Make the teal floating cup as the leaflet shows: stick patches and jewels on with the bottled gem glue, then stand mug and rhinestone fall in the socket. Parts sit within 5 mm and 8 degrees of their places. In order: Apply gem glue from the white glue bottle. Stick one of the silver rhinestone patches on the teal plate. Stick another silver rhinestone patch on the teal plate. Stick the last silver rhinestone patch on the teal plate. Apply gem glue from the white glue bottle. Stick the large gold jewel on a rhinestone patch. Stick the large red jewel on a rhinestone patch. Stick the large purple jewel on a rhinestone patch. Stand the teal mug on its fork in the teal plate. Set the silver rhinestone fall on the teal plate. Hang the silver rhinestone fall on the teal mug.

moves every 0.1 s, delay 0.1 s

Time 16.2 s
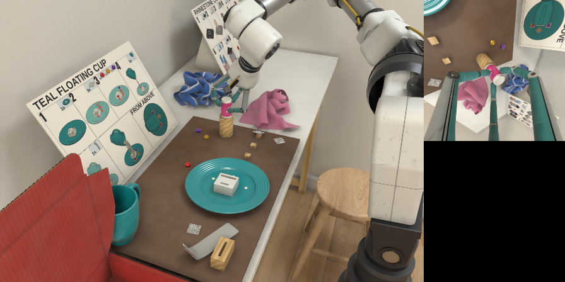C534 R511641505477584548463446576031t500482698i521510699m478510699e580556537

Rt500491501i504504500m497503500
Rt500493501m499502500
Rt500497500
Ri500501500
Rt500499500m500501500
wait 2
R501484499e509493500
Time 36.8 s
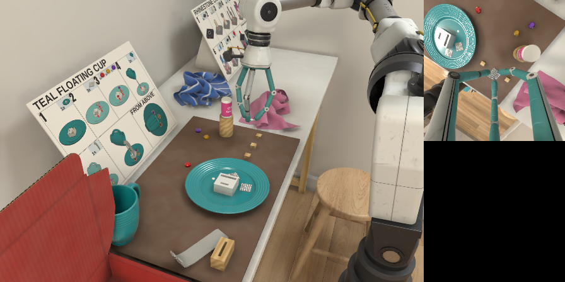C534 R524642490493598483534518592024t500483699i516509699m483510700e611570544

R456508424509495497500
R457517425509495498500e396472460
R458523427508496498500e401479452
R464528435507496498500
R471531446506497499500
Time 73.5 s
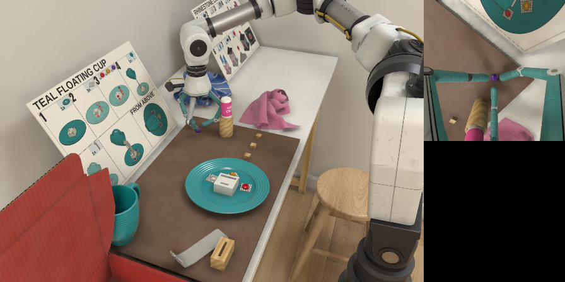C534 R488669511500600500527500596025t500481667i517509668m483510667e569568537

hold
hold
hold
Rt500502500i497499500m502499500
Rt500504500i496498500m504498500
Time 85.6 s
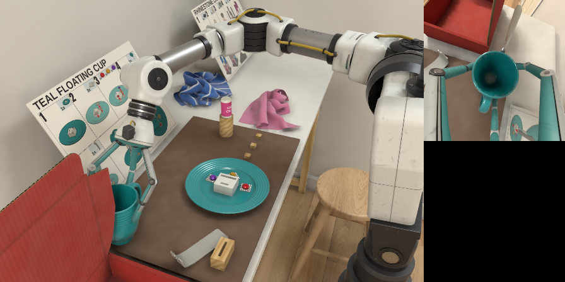C534 R448648404475580446416510553091t500449699i544528699m455527699e528585507

R501481499499500499500i446462481m558464480
R503476503498503496500
R506477508496507491500m555463480
R510481514494512486500
R512485517493514483500
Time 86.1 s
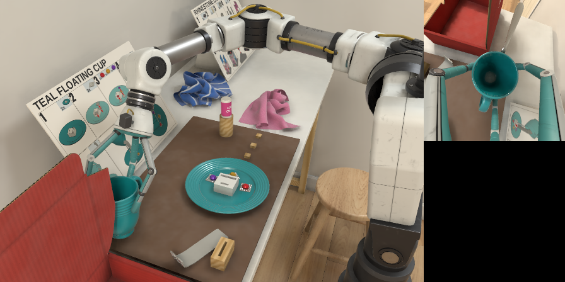C534 R449642405477580444419516556090t500449699i543528699m457527699e529583508

R513487519492516481500i448461481
R514488518492516481500
R514489518492516480500m554462480
R515489518492516480500
R515489518492516480500e514501515
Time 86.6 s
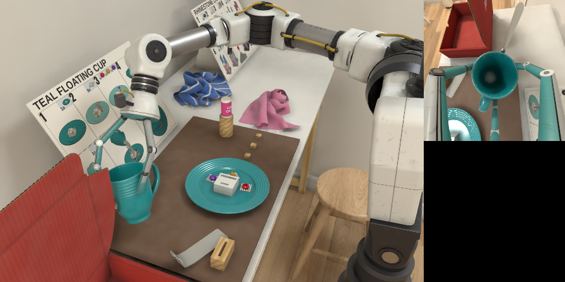C534 R455637412485578440440542569090t500449699i543527699m457527699e533583513

R516489518491517480500e515500516
R516489517491517480500
R516489517492516480500i449460481
R517489517492516480500
R517489516492516480500
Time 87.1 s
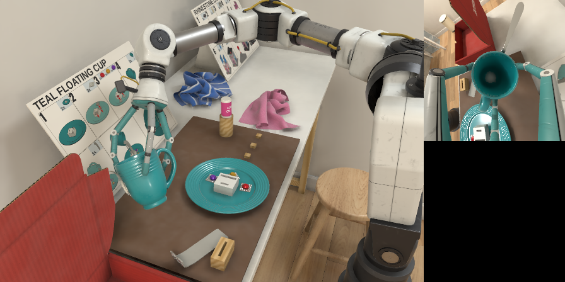C534 R461634419491574434468561573090t500449699i543527699m457527699e540583519

R518489515492516480500m553461480
R518489515492516480500
R518489515491516480500
R518488515491517480500
R519488515491517480500i449461482m552461480
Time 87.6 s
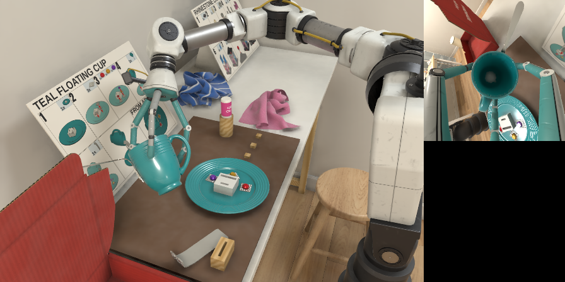C534 R468629426495567426507574567089t500448699i544527699m457527699e547584526

R519488514492516480500
R520488513492516480500e525500516
R520488513492516480500e526499516
R520488513491516480500e528500516
R521489513491516479500t500546490i450462482m551460480
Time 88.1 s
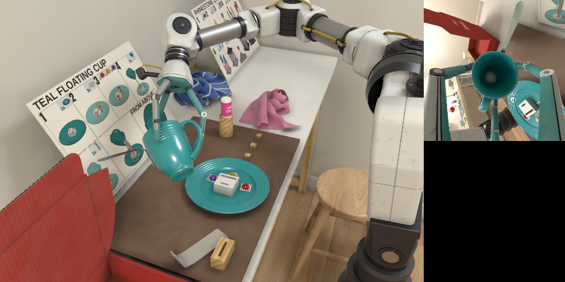C534 R476624431494560420542574552089t500448699i544526699m457527699e557584533

R521489512491516479500
R521488511492516480500
R522488511492516480500
R521488510492516480500
R522488510491516480500i450463483m550459480
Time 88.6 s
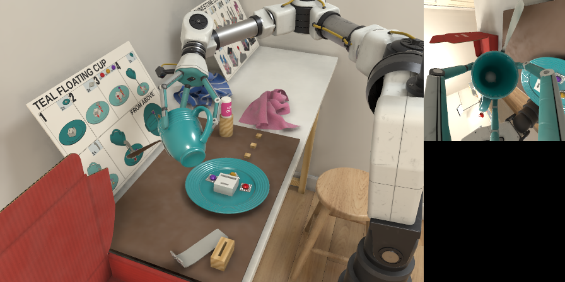C534 R484620436491552415571563531089t500448699i544526699m458527699e569584539

R522488509491516480500
R523487509491516480500
R523487508491516480500
R523487507492516480500
R524488506492516480500i451463483m549459480e540495508
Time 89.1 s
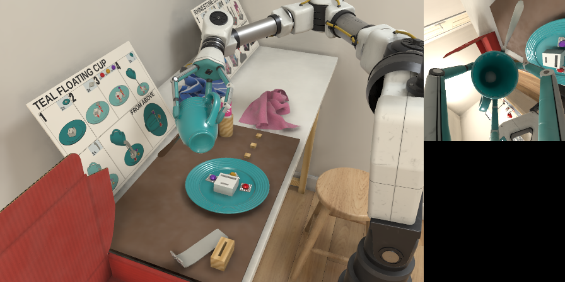C534 R492615440484544412590543505089t500448699i544526699m458526699e583584543

R524488504492516480500
R524488502491516480500
R524488499491516480500
R524488496491516480500m548458481
R522490491492516480500
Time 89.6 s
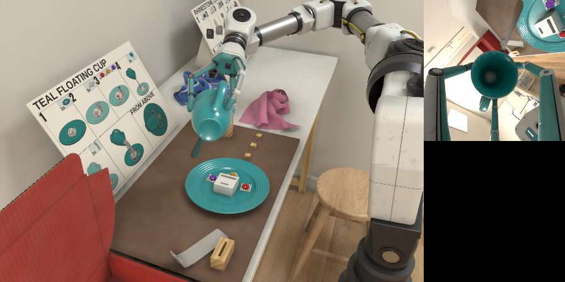C534 R501610442475539411597516480089t500447699i544525699m458526699e598582545

R518492486492516481500
R513496482492515482500i452465484m548459481
R508501481493514484500
R505509485495510488500
R503515490497506493500
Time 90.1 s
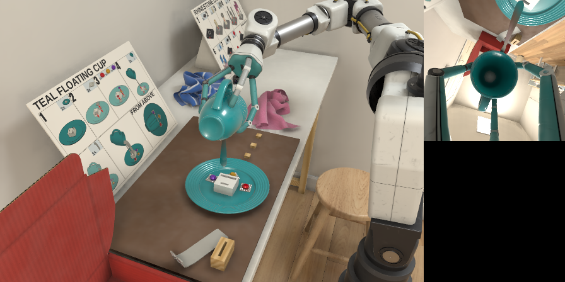C534 R506609436466537414591489460089t500447698i544525699m457525699e607581546

R502514495
Ri453464484m547459481
R501502498
hold
hold
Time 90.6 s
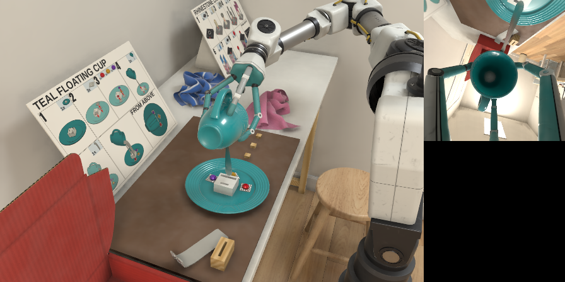C534 R507613435465537414589484457089t500446698i543524699m457524699e607583546

Ri455465485
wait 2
R501501498497500502500
R501503498495500504500
R502505499493500506500
R501505499493501506500
R501504499i456464485m547459481
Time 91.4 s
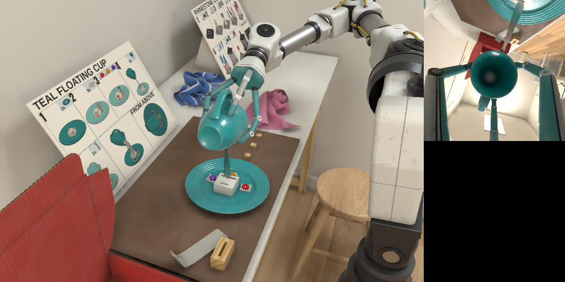C534 R507614435464533413589485458089t500446698i543524699m457524699e608586546

hold
R501500498499500501500
hold
hold
hold
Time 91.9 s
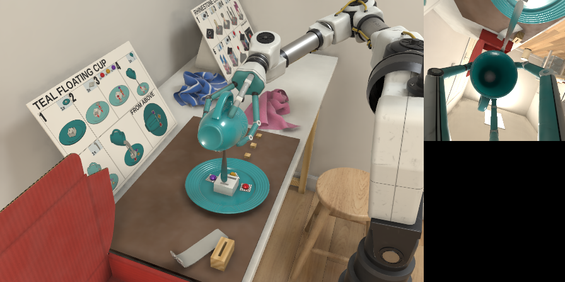C534 R507615435462528412590487457089t500446698i544524699m457524699e610589546

hold
R501499499
R501501499
R501503499i457464485m545459481
R501505498
R501505498
R501506498
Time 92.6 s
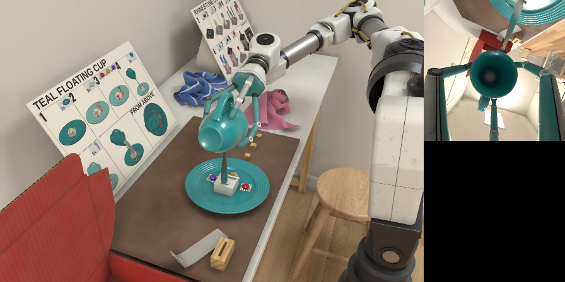C534 R507616435462527412590486458089t500446698i544523699m457524699e610590546

R500506499
R500506499
R500505499
R501505498
R501505498
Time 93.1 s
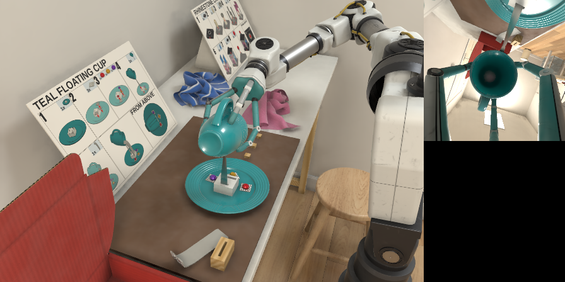C534 R507619435462527412590486458089t500445698i544523699m457523699e610591546

R500506498
R500506499
R500505499
R501504499
hold
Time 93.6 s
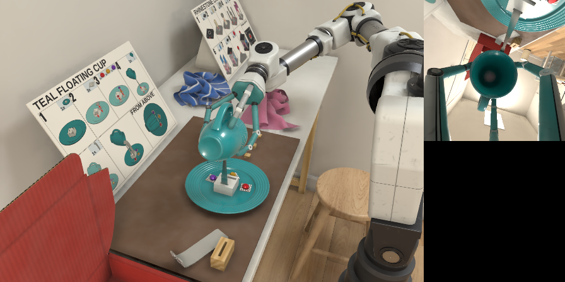C534 R507622435462528412590486458089t500445698i544523699m457523699e610592546

Ri459464486
R500498499
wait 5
Rt500528497i476480495m527479493
Rt500503500i498498500m503498500
Rt500499500i501500500m499500500
Rt500499500i501500500m499500500
Rt500499500i501500500m499500500
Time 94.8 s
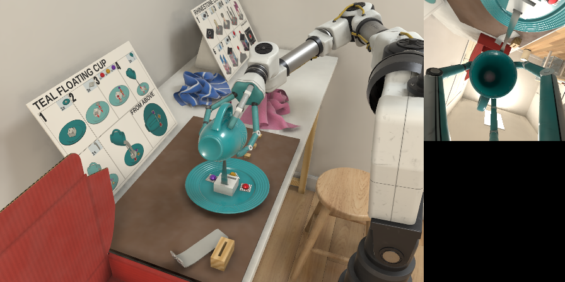C534 R507622435462527412590486458094t500442698i545524699m455524699e610592546

Rt500499500i501501500m498501500
Rt500493500i508505500m492505500
Rt500488501i514510500m488508500
Rt500492501m490507500
R501500498t500499501i505504500m495504500
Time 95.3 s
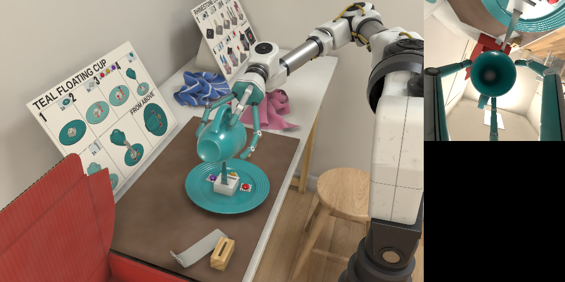C534 R507622435462527412590486458118t500432699i557532699m445530699e610592546

Ri499500500
hold
Rm500501500
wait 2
R505497511505500498500
R510495524509500496500
R515493536513500495500
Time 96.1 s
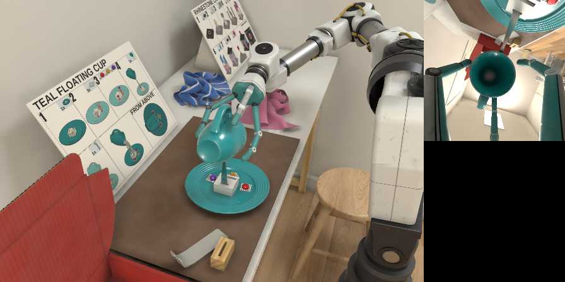C534 R507623435462528412590486458121t500433700i558533699m442533699e610592546

R519493540515499495500t500502500i497498500m503498500
R521494536515493502500t500508500i492495500m508495500
R521496531515485510500t500512500i489494500m511494500
R514502526516477517500t500512500i489494500m511494500
R503510524518472521500t500512500i489494500m511494500
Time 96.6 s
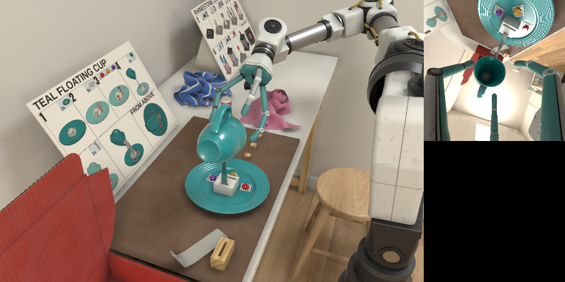C534 R515621450467544417592494461104t500441700i550529699m450529699e621586545

R490516522520469521500t500512500i489494500m511494500
R478521521521467521500t500512500i490494500m510494500e447490503
R466523517521465520500t500512500i490494500m510494500e433487501
R457525512520464518500t500512500i490494500m510494500
R448525503519463517500t500512500i490494500m510494500
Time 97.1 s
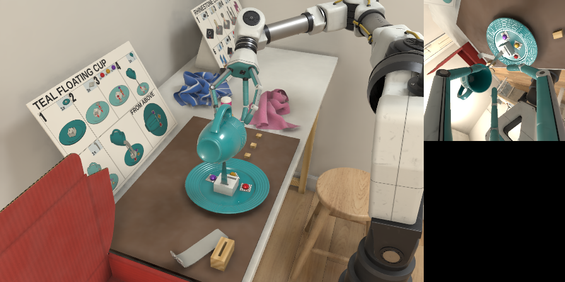C534 R512629460487560421596527504064t500461700i533519699m467519699e606584546

R442524493518462515500t500513500i490494500m510494500
R438522477515461513500t500513500i490494500m510494500
R436521461513460511500t500506500i491495500m509495500e387494451
R440519445509461509500t500505500i496498500m504498500e392497440
R447516432506464508500t500502500e400500431
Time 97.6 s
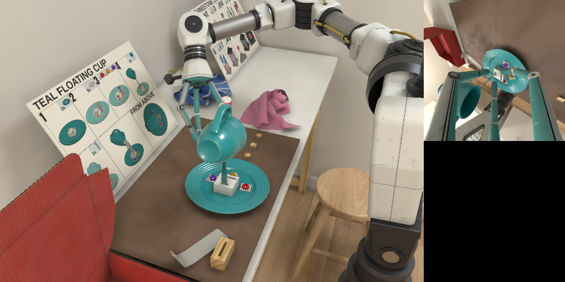C534 R491640458512576436572537558027t500481700i517510699m483510699e565580537

R458514423502467506500t500508498i493496498m507496498e414507428
R467512417499471505500t500501500i499499500m501499500e427511427
R477510414497474503500i500500501m500500501
R485509412496477503500t500497501
R492508411494480502500
